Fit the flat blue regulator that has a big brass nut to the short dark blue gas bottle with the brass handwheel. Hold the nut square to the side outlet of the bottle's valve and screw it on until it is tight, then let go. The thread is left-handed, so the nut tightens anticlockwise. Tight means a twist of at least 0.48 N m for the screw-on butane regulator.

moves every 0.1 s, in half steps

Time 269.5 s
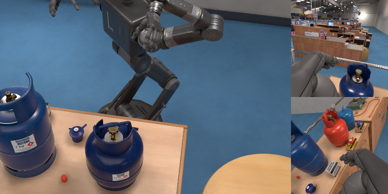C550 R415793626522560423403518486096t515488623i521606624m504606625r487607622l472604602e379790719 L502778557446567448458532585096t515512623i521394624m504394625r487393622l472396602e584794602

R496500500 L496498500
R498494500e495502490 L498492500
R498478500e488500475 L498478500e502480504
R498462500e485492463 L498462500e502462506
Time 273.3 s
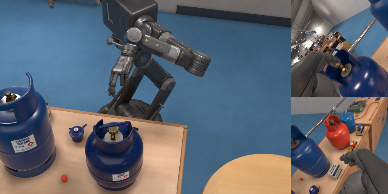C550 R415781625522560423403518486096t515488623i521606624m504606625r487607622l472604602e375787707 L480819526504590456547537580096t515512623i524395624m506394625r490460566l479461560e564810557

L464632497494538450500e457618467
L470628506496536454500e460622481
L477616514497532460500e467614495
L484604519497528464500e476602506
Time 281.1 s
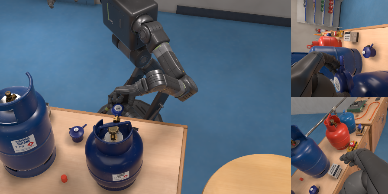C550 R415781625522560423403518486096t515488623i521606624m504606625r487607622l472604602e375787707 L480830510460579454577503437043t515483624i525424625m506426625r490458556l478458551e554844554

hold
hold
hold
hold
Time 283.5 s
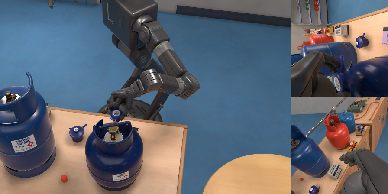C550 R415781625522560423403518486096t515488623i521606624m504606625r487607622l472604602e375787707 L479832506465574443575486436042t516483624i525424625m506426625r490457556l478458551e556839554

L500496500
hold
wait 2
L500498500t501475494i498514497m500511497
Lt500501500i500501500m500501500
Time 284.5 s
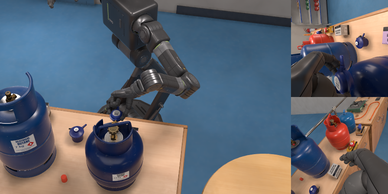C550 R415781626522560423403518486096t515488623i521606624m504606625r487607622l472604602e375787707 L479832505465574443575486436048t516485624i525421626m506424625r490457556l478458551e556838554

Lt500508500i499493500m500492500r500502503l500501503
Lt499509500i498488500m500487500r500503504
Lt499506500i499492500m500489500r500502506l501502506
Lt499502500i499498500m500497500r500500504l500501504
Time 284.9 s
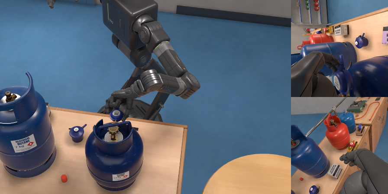C550 R415781625522560424403518486096t515488623i521606624m504606625r487607622l472604602e375787707 L479832505466574443575486436067t515493624i524411626m506412625r490460560l478460554e556838553

L498492504498496502500t500499500i500504500m500502500r500500503l500500503
L498486502496492502500t500499500m500503500r500500502l500500502
L498480502494488504500r500500502
L496476500494484504500r500500502
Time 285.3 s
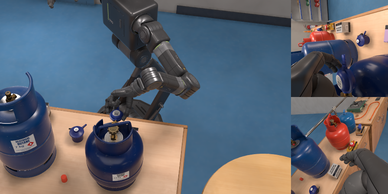C550 R415781626522560423403518486096t515488623i521606624m504606625r487607622l472604602e375787707 L479830505467573439579485440064t515492624i524414626m506414625r490460564l478460558e556839554

L496478498493478507500r500500502l501500501
L496482494491474507500
L497490492489472507500
L495494490487472507500l500501501
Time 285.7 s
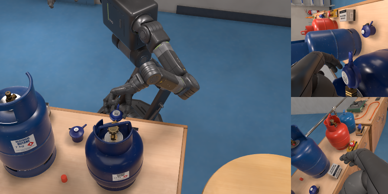C550 R415781626522560423403518486096t515488623i521606624m504606625r487607622l472604602e375787707 L479827503475567430588486455063t515492624i524414626m506414625r490460566l479460559e556841554

L495498490489472507500
L495498490489474507500
L497498490491476507500
L497500492491480507500
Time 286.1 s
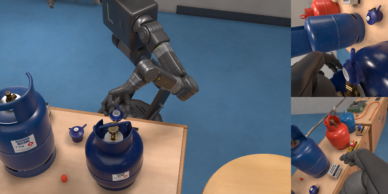C550 R415781626522560423403518486096t515488623i521606624m504606625r487607622l472604602e375787707 L479826500486561422596488473063t515492624i524414626m506414625r490460566l478461560e555845555

L498500496494486504500
hold
hold
hold
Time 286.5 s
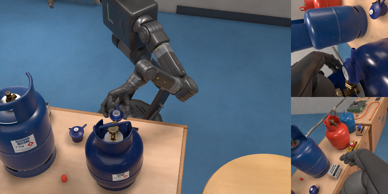C550 R415781626522560423403518486096t515488623i521606624m504606625r487607622l472604602e375787707 L479827500489559420597489479063t515492624i524414626m506414625r490460566l478461560e555846556

L496504494496494500500t500494500i500504500m500506500
L495512486494486502500t500489500i500510500m500511500
L495520482492484505500t500488500i500511500m500512500
L497524482492484505500t500497500i500501500m500502500
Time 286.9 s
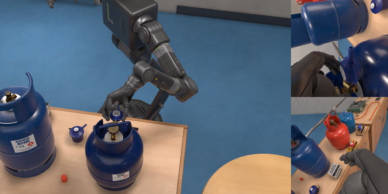C550 R415781626522560423403518486096t515488623i521606624m504606625r487607622l472604602e375787707 L478829497495556417599490487045t515483624i524423626m506424625r490460566l478461560e555848556

L497522488t501482496i499509498m500509497r500500498l501499498
L497518492t500498500i500503500m500502500r500500501l501500500
L498510498500498500500t500491499i500507499m500506499r500500499l501500500
L498504500t502481495i499512498m500511498r500500498l500500498
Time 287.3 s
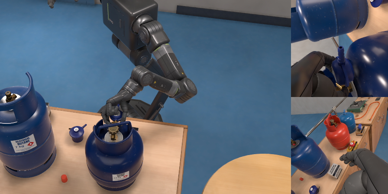C550 R415781625522560423403518486096t515488623i521606624m504606625r487607622l472604602e375787707 L478833495498554416599491492033t515476624i524428625m506428625r490460566l479461559e554851557

L498498502500500500500t500504501i500499500m500499501r500500501l500500501
Lt500507501r500500501l500500501
Lt501509501i501495501m500494501r500500502
Lt501489498i500505499m500506498r500500499l500500499
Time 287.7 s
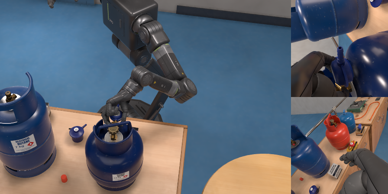C550 R415781626522560423403518486096t515488623i521606624m504606625r487607622l472604602e375787707 L478833495498554416599491492037t515479624i524427625m506428625r490460566l479461560e554851557

L498498502500500502500t502473493i499513497m500514496r500500497l500500497
L500498502500500504500t500495500i500504500m500504500r500500501l500500501
L500498504501500508500t501499500i500499501m500499501r500500501l500500501
L500498504501500516500t502487497i499506499m500505499r500499500l500499500
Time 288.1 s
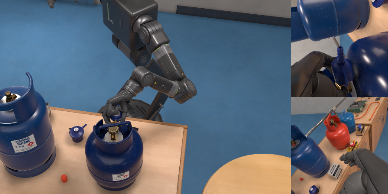C550 R415781626522560423403518486096t515488623i521606624m504606625r487607622l472604602e375787707 L478833495496554416599494491027t514474624i524431625m506432625r490460566l479461559e554853558

L502498502502500530500t504473491i498513496m500512495r500500497l501500497
L502500500504500546500t505468488i498515495m499515494r500500497l501499497
L504500502505500558500t506468487i498516495m499516493r500500497
L506500502505500566500i498515496r500500497l501499498
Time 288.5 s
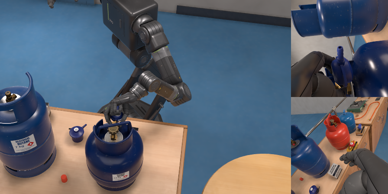C550 R415781625522560424403518486096t515488623i521606624m504606625r487607622l472604602e375787707 L478833495480553418597523491023t513471624i523433625m506433624r490460563l479460556e549867564

L504500502506498570500l500500498
L504502502506498570500r500500497l500500498
L504502502506498570500
L504504502506498570500t508469487r500499497l500499498
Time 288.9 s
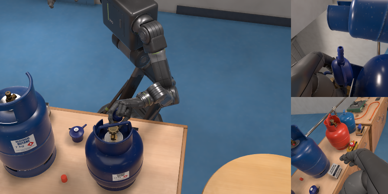C550 R415781626522560423403518486096t515488623i521606624m504606625r487607622l472604602e375787707 L479833495457542420575565493023t513471624i523433625m506433624r490460559l479460554e538885576

L504504502506498570500
L502504502506500568500
L502504502506500568500r500499498l500499498
L500504502504498554500
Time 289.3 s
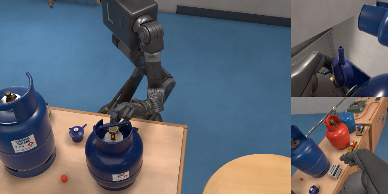C550 R415781626522560424403518486096t515488623i521606624m504606625r487607622l472604602e375787707 L479833494442520421536593497023t513471624i523433625m506433624r490459557l478459552e522895588

L500502502502498528500
hold
hold
hold
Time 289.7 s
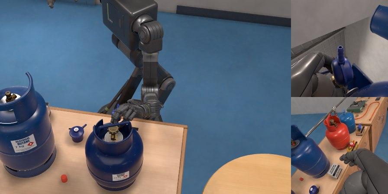C550 R415781626522560423403518486096t515488623i521606624m504606625r487607622l472604602e375787707 L479834494440513421524597497023t514471624i523433625m506433624r490458556l478458551e517896591

Lt504484495i499508498m499508497
L498498502500500498500t499500500i500501500m500501500
L498498502500500494500t500501500i500499500m500499500
L498498502501498488500t500501500i500498500m500498500
L498496502500498476500t501501500i500498500m500498500
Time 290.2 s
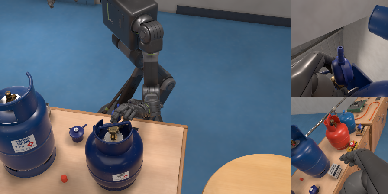C550 R415781626522560423403518486096t515488623i521606624m504606625r487607622l472604602e375787707 L479834495441515421528596497028t513473624i523431625m506432625r490458556l478458551e519896591

L498494502497500462500t500502500i500498500m500498500
L496492502496500446500t501507500i500495500m500495500r500501504l500501503e569470456
L496490502495500436500t501506500m500497500r500501503
L496490502494500432500t501504500i500498500r500501507l501502506
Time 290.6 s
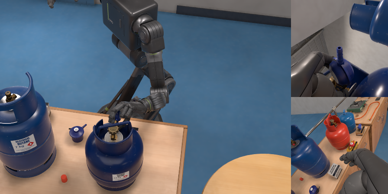C550 R415781625522560423403518486096t515488623i521606624m504606625r487607622l472604602e375787707 L479833494449532420558581495037t514479624i524426625m506427625r490459559l478459553e531891583

L494492502494500430500i500501500
L492494503494500430500t501500500l500500503
L492492503494500430500r500500502l500500502
L492492505494500430500r500500502l500500502
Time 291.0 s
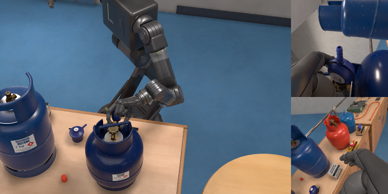C550 R415781626522560423403518486096t515488623i521606624m504606625r487607622l472604602e375787707 L478833494469549418589545493038t515480624i524427625m506427625r490459564l478460557e546876570

L490494505494500430500
L490496503494502432500r500500502
L490496503495502436500
L496496502497500458500
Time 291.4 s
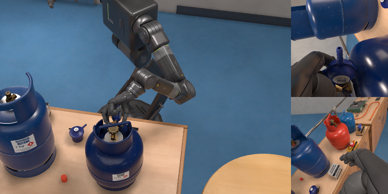C550 R415781626522560423403518486096t515488623i521606624m504606625r487607622l472604602e375787707 L478833494493554416600499491038t515480624i524427625m506427625r490460566l479460559e555854559

hold
hold
hold
Lt500495500i500506500m500505500
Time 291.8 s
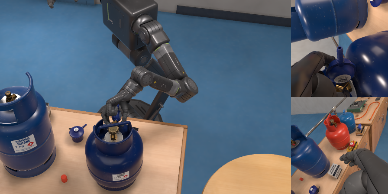C550 R415781626522560423403518486096t515488623i521606624m504606625r487607622l472604602e375787707 L478833494498554416599491492038t515480624i524427625m506427625r490460566l479460559e556850558

L498498502500500502500t500490500i500511500m500510500
L498496502500500506500t500489500i500511500m500511500
L498496502501500512500t500491500i500503500m500504500
L502498502502500524500t501490497i499505498m500503498r500500499
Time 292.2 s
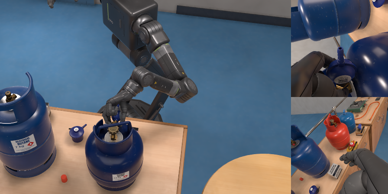C550 R415781626522560423403518486096t515488623i521606624m504606625r487607622l472604602e375787707 L478833495496555416600495492026t515475625i524434626m506434626r490460566l479460559e555852558

L504498502503500538500t502477492i498511496m499509495r500500497l500500498
L504498502504500552500t503473489i498514495m499512494
L504498502505500564500t503480493i498511496m500510496r500500497l501500497
L506498503504500568500t503478493i498513496m500512496r500500497
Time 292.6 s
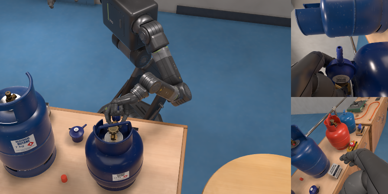C550 R415781625522560424403518486096t515488623i521606624m504606625r487607622l472604602e375787707 L478833494477553418596528492023t515472624i524435625m506434625r491460563l479460557e550869566

L506498503504500570500l501499498e437596563
L506500502506500570500r499500497l500500498
L506502501506500570500t503476492i498514496m499513495l500500498
L506502501506498568500i498513496r500500497l500500498
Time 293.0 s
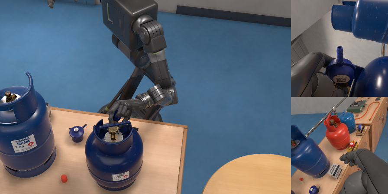C550 R415781626522560423403518486096t515488623i521606624m504606625r487607622l472604602e375787707 L478833494454539420571570493023t515472624i524435625m506434625r490460560l479460554e537886578

L504504502506498568500r500499497l500499498
L504504502506500570500l500499498
L504504502505500566500t504474491i497514495m500513495l500499498
L504502502503500542500i497515495r500499499
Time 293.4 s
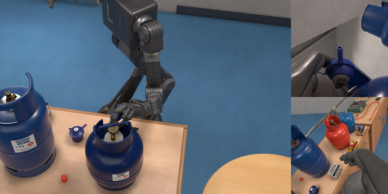C550 R415781626522560423403518486096t515488623i521606624m504606625r487607622l472604602e375787707 L478833494441517421531595497022t515472624i524435625m506434625r490459557l478459552e521895590

L502500502501498516500t505471489i497517495m500515494l500499499
Lt505468488i497518494m499516493r500499499
Lr499499499
Lm499517493
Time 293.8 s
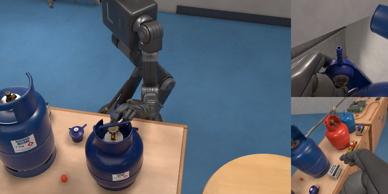C550 R415781626522560423403518486096t515488623i521606624m504606625r487607622l472604602e375787707 L478834494441513421524597498022t515472624i524435626m506434625r490458556l478458551e517896591

Lt502484495i499509497m500509497
Lt500501500i501500500m501500500r501500500
L502498502500500494500i500499500m500499500
L500498502499502490500t500501500i499499500m500498500
L500496502499502482500t500501500i499499500m500498500
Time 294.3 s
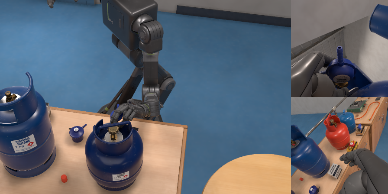C550 R415781626522560423403518486096t515488623i521606624m504606625r487607622l472604602e375787707 L479834494441514421526596498027t515474624i524433626m506432626r491458556l478458551e518896591

L500494502497500468500t500502500i500498500m500498500e542486474
L498492502496500452500t500506500i500493500m500494500r500501504l500501501
L496492502495500440500t499506500i499493499m500496500l501503503
L494492504495500434500t500504500i499496499r500503505l501502506
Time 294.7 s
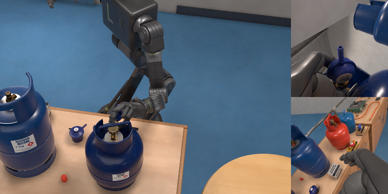C550 R415781625522560423403518486096t515488623i521606624m504606625r487607622l472604602e375787707 L479833494447529420553585495037t515479624i524427626m506427626r491459559l478459552e530891584

L494492504494500430500t500501500i500500499r499501505l501502505
L492492505494500430500t500499500r499501504l500500502
L492492503494500430500i500501500r499499503l500500502
L490494503494500430500r500500502l500500502
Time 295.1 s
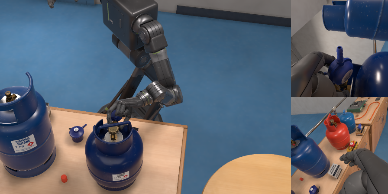C550 R415781626522560423403518486096t515488623i521606624m504606625r487607622l472604602e375787707 L479833494466547419586550493038t515479624i524427625m506427626r490460564l479461557e545878572

L490494503494500430500r500500502
L492496503494500432500l500500502e539398443
L492496503494500432500e532388445
L492496503498500446500
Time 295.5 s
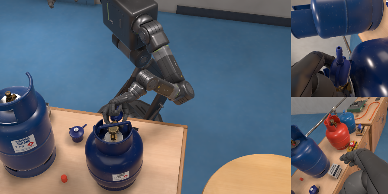C550 R415781626522560423403518486096t515488623i521606624m504606625r487607622l472604602e375787707 L478833494491554416600504492037t515479624i523427625m506427626r490460566l478461559e554857560

L496496502498500472500
hold
hold
L498498504500500500500
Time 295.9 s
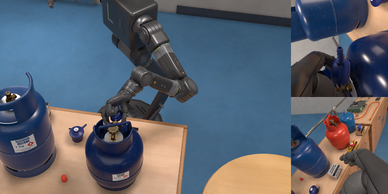C550 R415781626522560423403518486096t515488623i521606624m504606625r487607622l472604602e375787707 L478833494498554416599491492037t515479624i523427625m506427626r490460566l478461560e555851558

hold
hold
Lt500497500i500502500m500503500
L498496502500500504500t500492500i500508500m500509500
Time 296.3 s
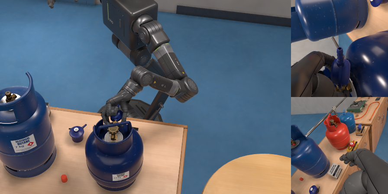C550 R415781626522560423403518486096t515488623i521606624m504606625r487607622l472604602e375787707 L478833495498554416599491492036t515479624i523427625m506428626r490460566l478461560e556850558

L500496500500500506500t500488500i500511500m500512500
L500498500501500510500i500510500m500506500
L502498502502500522500t501494498i500502499m500503498
L504500500503500538500t502481494i498507497m500508495r500499498l501500498
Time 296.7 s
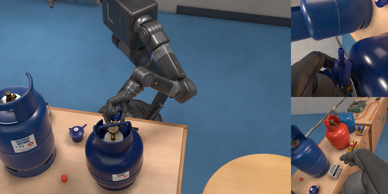C550 R415781626522560423403518486096t515488623i521606624m504606625r487607622l472604602e375787707 L478833495493554416600500492026t514475625i524433626m506434626r490460566l478461560e554855559

L506502500504500554500t504469488i498514495m499514493r500500497
L506502500505500564500t505467487i498516495m499516493l501500497
L504502502506500568500t506467487i498517495m499518493r500500497
L504502500506500568500m499519492r500500497l501500498
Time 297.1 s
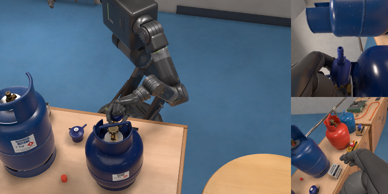C550 R415781626522560423403518486096t515488623i521606624m504606625r487607622l472604602e375787707 L479833495471550418591540492024t512472624i524433625m506433626r490460563l479461557e547874569

L504504500506500570500l500500498
L504504500506500570500t508468487r500500497l500500498
L502506500506500570500
L502506500506500570500i497517494r500499497l500499498e413558559
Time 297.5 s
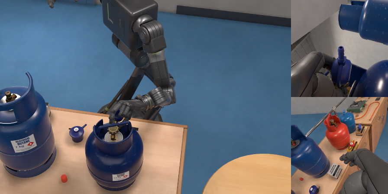C550 R415781626522560423403518486096t515488623i521606624m504606625r487607622l472604602e375787707 L479833494451534420563578494023t513472624i524433626m505434626r490460560l479461554e535889581

L500506500506500570500
L498506500507500566500
L498504500506500544500i498518494m500517492r500499498l500499498
hold
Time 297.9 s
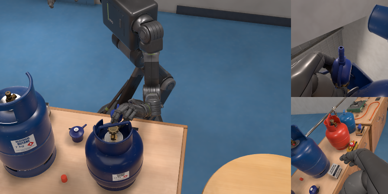C550 R415781626522560423403518486096t515488623i521606624m504606625r487607622l472604602e375787707 L479833494440514421525597498023t513472624i524433625m505434625r490459558l478459552e518896591

hold
Lr499499499l500499499
hold
Lt503484495i498509497m501508497r500499500
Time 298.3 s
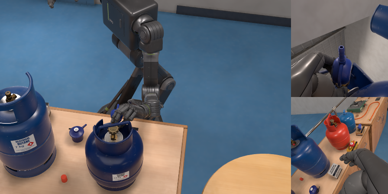C550 R415781626522560423403518486096t515488623i521606624m504606625r487607622l472604602e375787707 L479834494440513421524597498023t514471624i524433625m505435625r490458556l478458551e517896591

L496498502500500498500t499500500i500501500m500500501r501501500l500501500
L496498502500500496500t499501500i500499500m500499500
L496498502499500492500t500501500i500499500m500498500
L496498500499500482500t500501500i500498500m500497500
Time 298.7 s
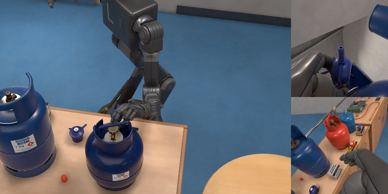C550 R415781626522560423403518486096t515488623i521606624m504606625r487607622l472604602e375787707 L479834494441515421528596498027t513474624i524430626m505433625r491459556l478459551e519896591

L496494500498500470500t500502500i500498500m500497500
L496492502496500454500t501507500i500495500m500494500r499500503l501501502
L496492502495500440500t501505500m501494500r500501504l501501505
L496490502494500432500i499499499r500501507l501501504
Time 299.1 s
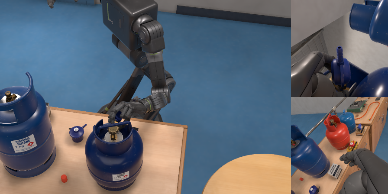C550 R415781626522560423403518486096t515488623i521606624m504606625r487607622l472604602e375787707 L479834494449532420558581495038t514479624i524426626m505426626r490460559l478460554e531891584

L494490502494500432500i499501500m501499500
L494490504494500432500t501500500m501501500l501502503e565432438
L492492505494500430500r500500502e557424439
L492494503494500430500r500500502
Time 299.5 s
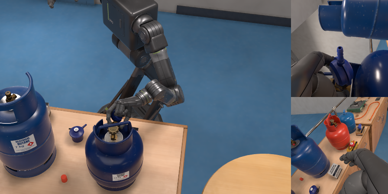C550 R415781626522560423403518486096t515488623i521606624m504606625r487607622l472604602e375787707 L478833494469549418589545493038t515479624i523427626m507427626r491460564l479462557e545878572

L490494503494500430500l500500501
L490496503494500432500r499500502
L490494503494502430500l500499501
L494496502496502446500
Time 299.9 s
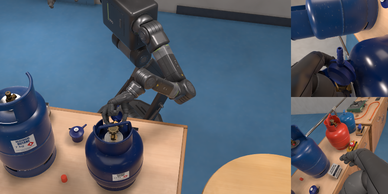C550 R415781625522560423403518486096t515488623i521606624m504606625r487607622l472604602e375787707 L478833494494554416600498491038t515479624i523427626m507427626r490460566l479462558e554857560

L498496502498500472500l500499501
hold
hold
Lt500498501i500504500m500503500
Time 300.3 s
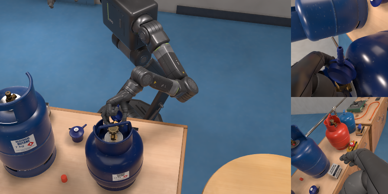C550 R415781626522560423403518486096t515488623i521606624m504606625r487607622l472604602e375787707 L478833494498554416599491492038t515479624i523427626m507427626r490460566l479461559e556850558

L498498502500500504500t500492501i500510500m500509500
L498498502500500506500t500488500i500512500m500512500
L498498504501500510500t500495499i500503499m500503499
L502498502502500522500t501487495i499505497m499506496r500499498l500500499
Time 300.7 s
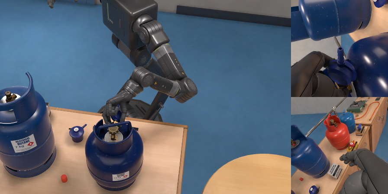C550 R415781626522560423403518486096t515488623i521606624m504606625r487607622l472604602e375787707 L478833494495555416600497492027t515475625i524434626m507432626r490460566l479461559e555852558

L504498502503500538500t503474490i498511495m499511494r500500497l500500497
L506498503504500554500t504468487i498515495m499515493l501500497
L506496503503500564500t504470488r500500497
L506498503504500568500t504470488i498516495m499517493r500500497l501499498
